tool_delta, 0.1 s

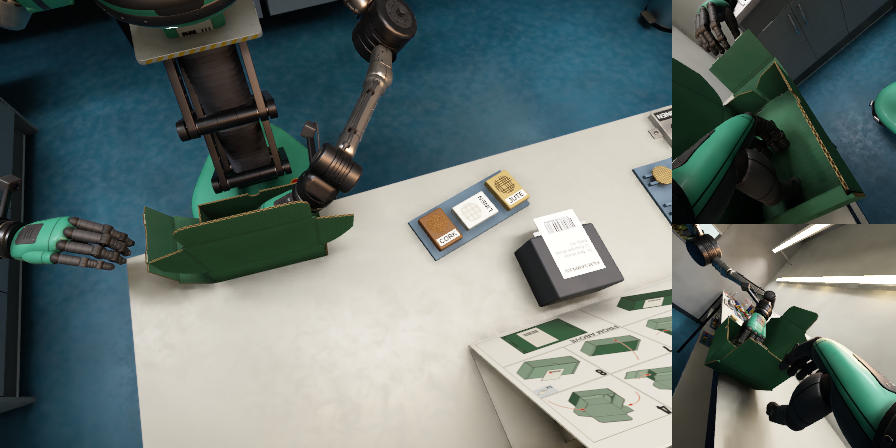R -385 614 226, 68 73 -10, 73 -68 3, 46, tips 15 17 124, 21 78 125, 4 78 125, -13 79 122, -28 81 109. L -114 697 297, 1 100 0, 96 -1 27, 43, tips 15 -18 124, 21 -76 125, 4 -75 125, -12 -76 122, -27 -78 109. Base. Camera 1565, -2 92 40, 100 2 0

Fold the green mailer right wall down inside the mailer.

R495482526500500500501t500499500i500500500m500500500r500500500l500500500 L500503513497500500502t500501499i500496501m500500500l500500500 B500500500
